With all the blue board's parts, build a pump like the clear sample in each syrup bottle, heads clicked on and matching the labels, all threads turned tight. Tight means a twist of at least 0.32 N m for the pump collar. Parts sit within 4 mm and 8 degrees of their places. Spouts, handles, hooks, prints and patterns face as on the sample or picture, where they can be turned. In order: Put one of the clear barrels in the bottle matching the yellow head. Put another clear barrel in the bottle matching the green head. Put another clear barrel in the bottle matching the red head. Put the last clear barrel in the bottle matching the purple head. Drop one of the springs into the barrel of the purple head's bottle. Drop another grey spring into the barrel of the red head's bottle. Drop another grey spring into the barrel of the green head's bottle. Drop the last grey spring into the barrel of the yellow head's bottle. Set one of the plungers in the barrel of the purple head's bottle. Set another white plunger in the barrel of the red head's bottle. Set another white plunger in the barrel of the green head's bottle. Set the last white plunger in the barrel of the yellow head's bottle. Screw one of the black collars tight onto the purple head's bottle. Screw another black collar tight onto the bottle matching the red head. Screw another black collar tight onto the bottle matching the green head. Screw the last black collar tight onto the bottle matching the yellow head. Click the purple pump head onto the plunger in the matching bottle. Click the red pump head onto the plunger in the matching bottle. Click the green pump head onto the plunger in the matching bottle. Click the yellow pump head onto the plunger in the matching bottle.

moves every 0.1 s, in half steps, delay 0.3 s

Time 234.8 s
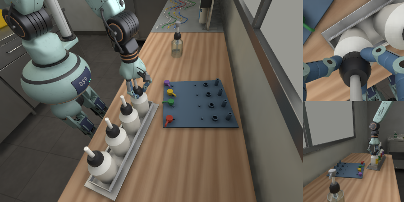C546 R478601363500600500401500489036t500475645i529502645m489520644e430470388

R497492497t500499500i501500500m499501500
Rt500497500i502502500m497501500
R499488497t500496500i503504500m495503500
R499476497t500493500i503507500m487503501
R497464501500500500500t500492500i499511501m486498502
R487456506498488499500t500496501m488496502
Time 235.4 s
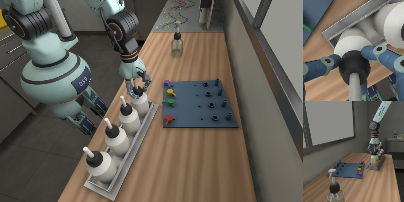C546 R478600362500600500400500491043t500470646i532504645m487522644e429469388

R476456515498474499500t500503501i492506501m497492502
R468460531500460500500t500504501m500494501
R468468550500452500500t500505500m502496500
R479486567498446499500t500504499i495499499m504497499
R497508575498446499500t500510497i489494496m512493496
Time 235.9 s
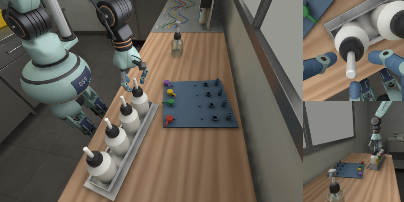C546 R474590365501600499402501479050t500466647i529515647m473517647e423463391

R515524573498448499500t500502500i499500500m499500500
R525534568497446501500t500499501i502501501m497502501
R535538563497446501500
R542540557500446500500
R548540551500448500500
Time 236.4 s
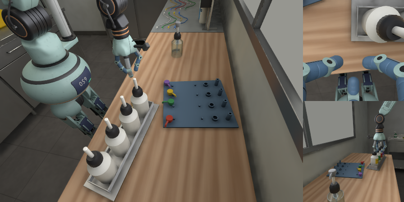C546 R473591385502600497428499430037t500473646i522513646m477513646e421460401

R553542548498446499500
R557542543498446499500
R559542537498448499500
R563540532496446499500
R567538527496446499500
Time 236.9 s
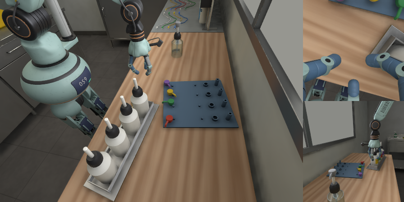C546 R485601398503600496467497406042t500471647i525514647m475515647e432467405

R568536524498448499500
R567536519498448499500
R557528513498458499500
R542518508498470499500
R522508503498484499500
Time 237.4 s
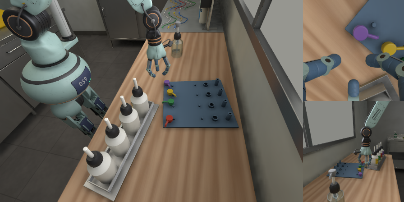C546 R503612405504600495517494402042t500471647i525514647m475515647e446479410

hold
hold
hold
R500516500
R503532499
